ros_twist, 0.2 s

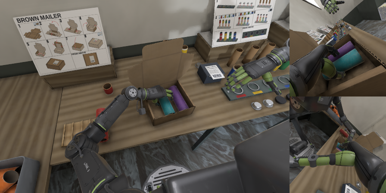R 373 -322 205, -3 20 -98, -9 98 20, 96, tips 106 -16 70, 22 113 121, 4 117 123, -13 115 119, -30 108 100. L 474 -6 55, 4 -44 -90, -8 90 -44, 65, tips 14 -6 124, 24 -87 125, 6 -87 125, -10 -41 65, -21 -39 59. Base. Camera 82 173 686, 58 -10 -81, -21 -98 -3

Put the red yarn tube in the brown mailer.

right_twist: {linear: {x: 0.000, y: 0.000, z: 0.000}, angular: {x: 0.00, y: 0.00, z: 0.00}}
right_gripper: {position: 0.096}
right_thumb: {thumb_x: 0.000, thumb_y: 0.000, thumb_z: 0.000}
right_index: {index_x: 0.000, index_y: 0.000, index_z: 0.000}
right_middle: {middle_x: 0.000, middle_y: 0.000, middle_z: 0.000}
right_ring: {ring_x: 0.000, ring_y: 0.000, ring_z: 0.000}
right_little: {little_x: 0.000, little_y: 0.000, little_z: 0.000}
left_twist: {linear: {x: 0.010, y: -0.073, z: 0.003}, angular: {x: -0.11, y: 0.01, z: 0.00}}
left_gripper: {position: 0.066}
left_thumb: {thumb_x: 0.000, thumb_y: 0.000, thumb_z: 0.000}
left_index: {index_x: 0.000, index_y: 0.000, index_z: 0.000}
left_middle: {middle_x: 0.000, middle_y: 0.000, middle_z: 0.000}
left_ring: {ring_x: 0.000, ring_y: 0.000, ring_z: 0.000}
left_little: {little_x: 0.000, little_y: 0.000, little_z: 0.000}
cmd_vel: {linear: {x: 0.000, y: 0.000}, angular: {z: 0.00}}
